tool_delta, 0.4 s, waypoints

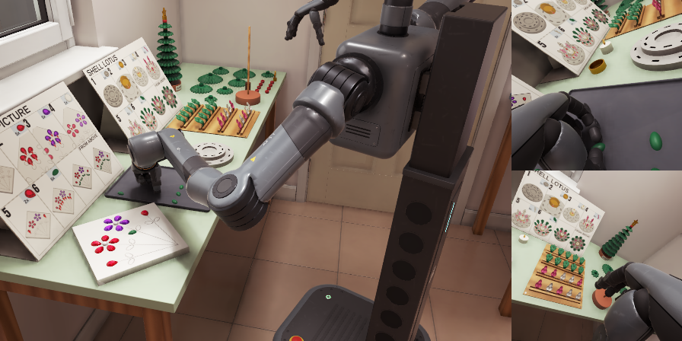R 170 359 1471, 0 100 -1, -83 0 55, 96, tips 17 -13 122, 29 106 123, 6 107 125, -18 107 121. L -264 692 1073, 12 99 9, 48 2 -88, 0, tips 17 -34 107, 25 -56 109, 6 -44 70, -13 -41 63. Camera 1455, 1 50 86, 100 -3 0

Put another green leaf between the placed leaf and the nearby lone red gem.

R500500500t500500500 L500501497500500500500t501498500i500502499m500500500r500500500
